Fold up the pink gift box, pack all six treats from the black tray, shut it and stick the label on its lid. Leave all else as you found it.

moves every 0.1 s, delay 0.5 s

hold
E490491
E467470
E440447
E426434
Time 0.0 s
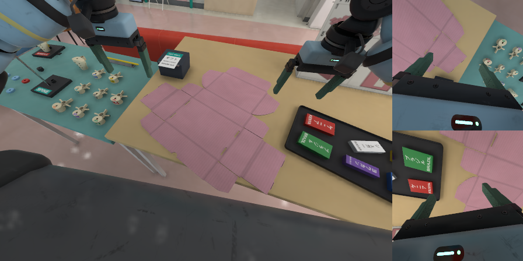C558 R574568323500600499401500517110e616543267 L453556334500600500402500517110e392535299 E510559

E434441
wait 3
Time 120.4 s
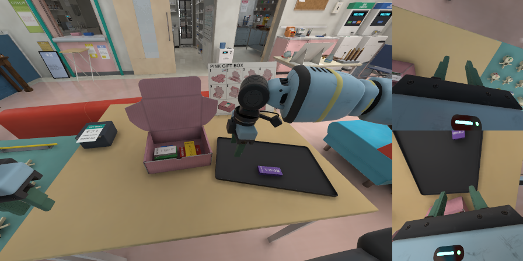C541 R543590325500600500497500400053e611528292 L412578275500600500401500484040e359532218 E491541

R541522493500504500500
R525514496
R509505498
hold
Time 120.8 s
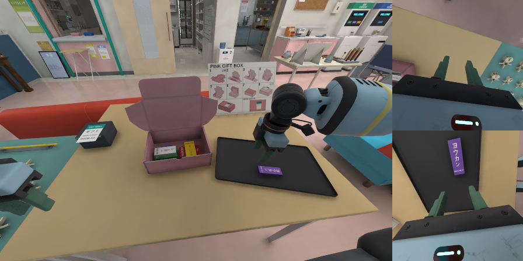C541 R562596322500600500492500400053e626532280 L412578275500600500401500484040e359532218 E491541

hold
R499512499500500499500
R498524498
R498527498
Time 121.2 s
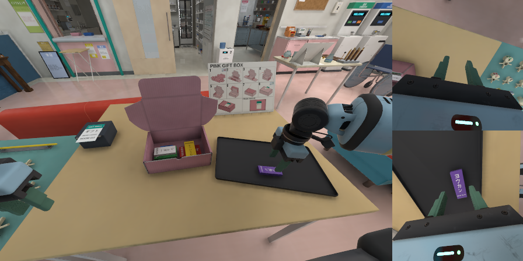C541 R573602320499600500489500401053e633536272 L412578275500600500401500484040e359532218 E491541

R499523500
R500516500
R500509500
R500504500
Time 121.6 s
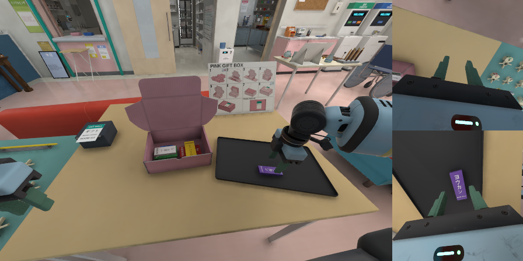C541 R573608319500600500489500401053e633538273 L412578275500600500401500484040e359532218 E491541

hold
hold
R500500500500500500497
R500500500500500500497
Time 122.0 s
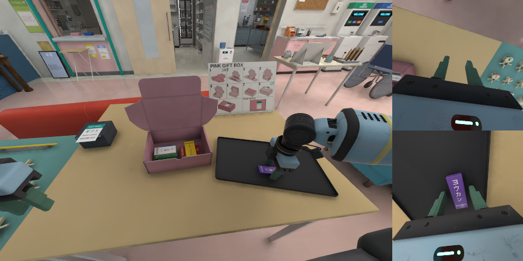C541 R572614319500600500489500401053e632540274 L412578275500600500401500484040e359532218 E491541

R500500500500500500497
hold
R500500500500500500497
hold
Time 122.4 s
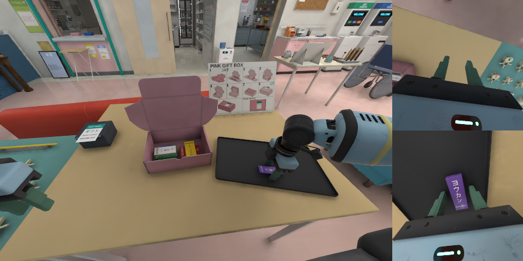C541 R572615319500600500489500401051e632540274 L412578275500600500401500484040e359532218 E491541

R500500500500500500497
hold
R500500500500500500497
hold
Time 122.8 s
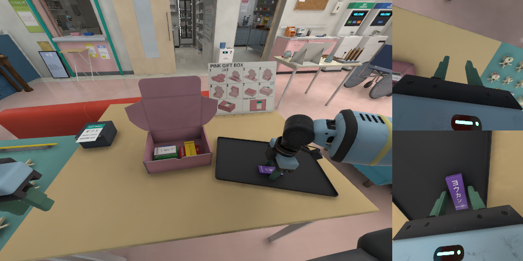C541 R572615319500600500489500401045e632540274 L412578275500600500401500484040e359532218 E491541

R500500500500500500497
hold
R500500500500500500497
hold
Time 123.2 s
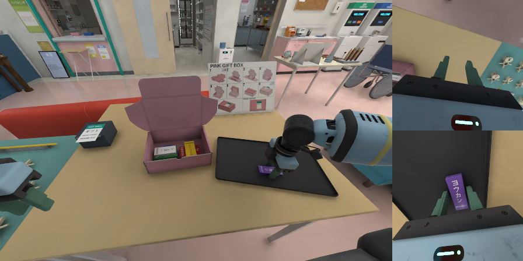C541 R572615319500600500489500401039e632540274 L412578275500600500401500484040e359532218 E491541

R500500500500500500497
hold
R500500500500500500497
hold
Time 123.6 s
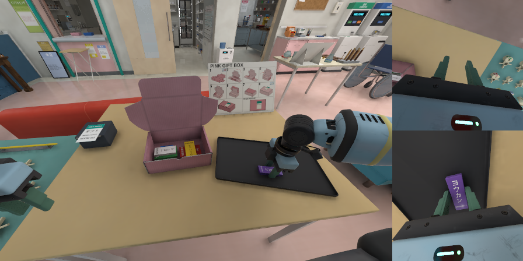C541 R572615319500600500489500401033e632540274 L412578275500600500401500484040e359532218 E491541

R500500500500500500497
R500500500500500500497
R500500500500500500497
R500500500500500500497
R500500500500500500497
R499496501500500500497
R496479502500502500497e498490502
R491462503500506500497e498483503
R483457505500512500500
R477462506500516500500
R471469509500518500500
R468476510500518501500
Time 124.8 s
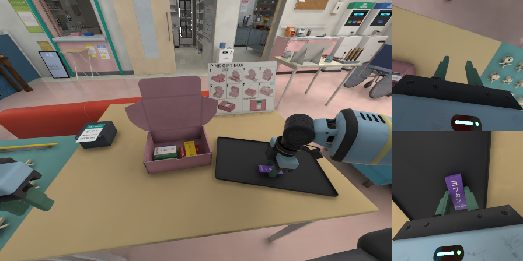C541 R571609320500600500487500401031e632539274 L412578275500600500401500484040e359532218 E491541

R464484511500518501500
R460491513500519500500e469489526
R457496514500519500500e464490527
R456498514500519501500e463494525
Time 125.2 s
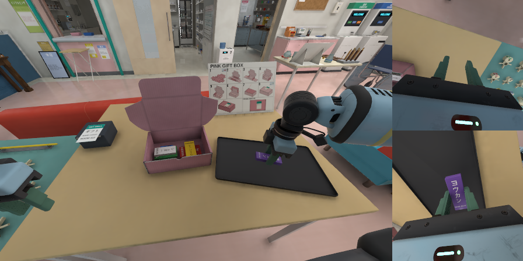C541 R562595322500600500466500406031e626532280 L412578275500600500401500484040e359532218 E491541

R456500513500518501500e462497523
R456500513500518501500e460496521
R456500514500519500500
R457500514501519500500
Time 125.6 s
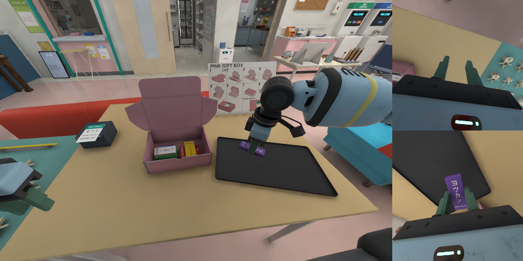C541 R546590328501600500441500419031e613528291 L412578275500600500401500484040e359532218 E491541

R457501514501518501500
R456500514500518501500
R456500514500519500500e453500509
R457501513500518500500e454500506
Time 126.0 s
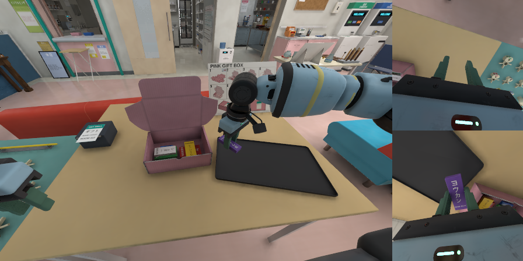C541 R527590334501600499421500439031e595526300 L412578275500600500401500484040e359532218 E491541

R461506512501517501500e458503504
R468516510501515501500
R481533507500509500500
R492543504
